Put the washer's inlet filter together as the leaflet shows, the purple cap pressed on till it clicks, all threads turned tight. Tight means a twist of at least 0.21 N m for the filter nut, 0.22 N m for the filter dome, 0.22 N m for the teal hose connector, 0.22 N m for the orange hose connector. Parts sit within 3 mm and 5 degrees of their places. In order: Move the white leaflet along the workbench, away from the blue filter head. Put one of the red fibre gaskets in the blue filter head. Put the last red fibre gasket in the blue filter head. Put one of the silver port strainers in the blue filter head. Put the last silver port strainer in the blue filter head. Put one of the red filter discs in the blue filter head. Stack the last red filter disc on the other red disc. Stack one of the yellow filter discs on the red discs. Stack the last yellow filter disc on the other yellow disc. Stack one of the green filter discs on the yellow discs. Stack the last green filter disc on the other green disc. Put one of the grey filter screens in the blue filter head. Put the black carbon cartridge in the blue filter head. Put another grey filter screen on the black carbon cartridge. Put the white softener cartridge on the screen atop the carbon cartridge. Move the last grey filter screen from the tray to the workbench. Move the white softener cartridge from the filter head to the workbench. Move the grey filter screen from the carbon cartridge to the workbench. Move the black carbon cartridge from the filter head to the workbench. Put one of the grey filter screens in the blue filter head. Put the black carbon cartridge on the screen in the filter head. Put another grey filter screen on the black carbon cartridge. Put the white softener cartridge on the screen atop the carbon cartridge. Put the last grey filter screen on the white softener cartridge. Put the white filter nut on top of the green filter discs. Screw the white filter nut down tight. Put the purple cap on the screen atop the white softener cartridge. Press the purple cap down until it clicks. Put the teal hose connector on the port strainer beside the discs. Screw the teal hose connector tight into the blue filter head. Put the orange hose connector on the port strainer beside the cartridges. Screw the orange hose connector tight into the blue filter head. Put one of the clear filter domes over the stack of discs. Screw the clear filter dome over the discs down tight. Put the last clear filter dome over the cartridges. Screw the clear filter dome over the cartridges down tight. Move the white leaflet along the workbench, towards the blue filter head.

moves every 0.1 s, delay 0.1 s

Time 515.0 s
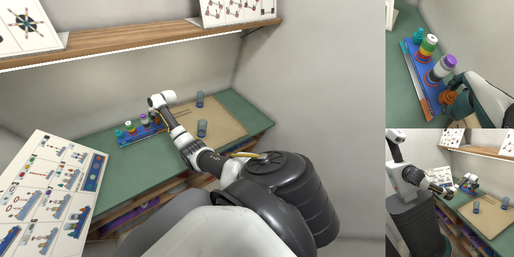C551 R442651385501600501404500529037t515521625i524573625m506573626r490541565l478539559e500610312 E462550

R500496498499472501500r500499501
R500497497499489501500
hold
hold
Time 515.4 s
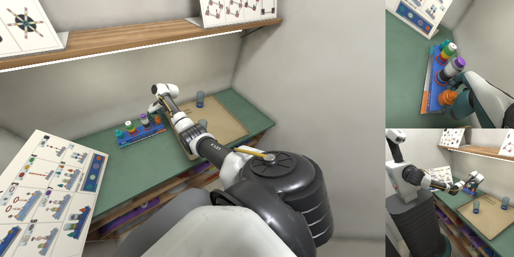C551 R442650384500600500400500495037t515521625i524573625m506573626r490540566l479539560e500604317 E462550

Rt500505500i500497500m500496500
Rt500506500i500495500m500494500
Rt500506500i500495500
Rt500501500i500495500
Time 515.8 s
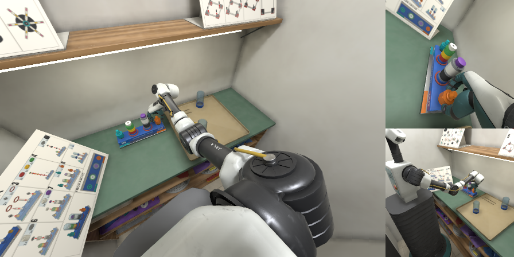C551 R442650385500600500400500495030t515524625i524570625m506569626r490540566l479539560e499603317 E462550

Rt500505499i500499500m500498499
Rt501510497i500497499m500495498r500500498l500501498
R500498499500501500500t501515496i499495498m500493497r500500497l501500497
R500498499500517499500i499494498r500500497l501500497
R500498499500537499500r500500497l501500497
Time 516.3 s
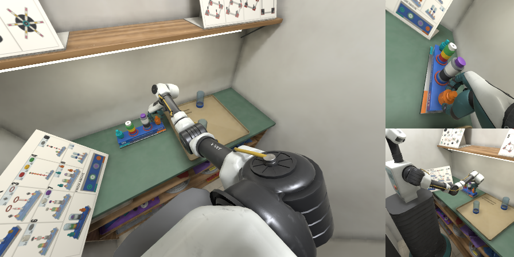C551 R442650385500600500400500502027t515526624i524569625m506567625r490540563l479539557e500605315 E462550

R500498498501551500500r500500497
R500498498501556500500i499494499r500500497l500500498
R499498499500558500500r500500497l500500498
R499498499500558500500
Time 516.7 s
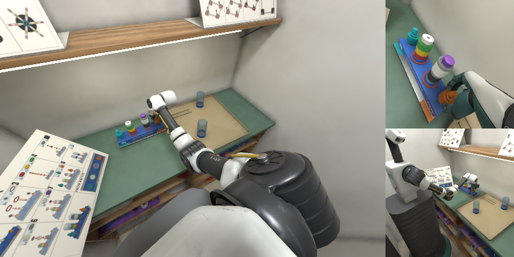C551 R442650385500600499420500561027t514526624i524569625m506568625r490540560l479539555e500615305 E462550

R499498499501557499500t502514497r500501497l500501498
R499498499501556499500
R499498499501555499500
R499498500500555499500r499501499l500501499
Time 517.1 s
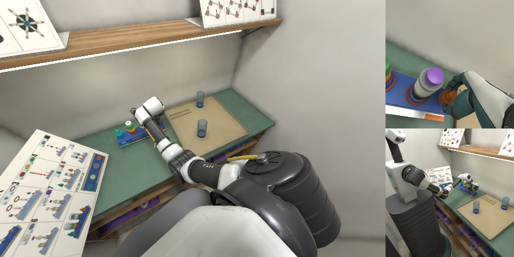C551 R442651385499600500494500600027t514525624i524568625m506567625r490541557l479540552e488615294 E462550

R499498500500552499500
R500497500500546499500
R500498500500541499500t504515497m500495499r500502499l500501499
R500497500500532499500
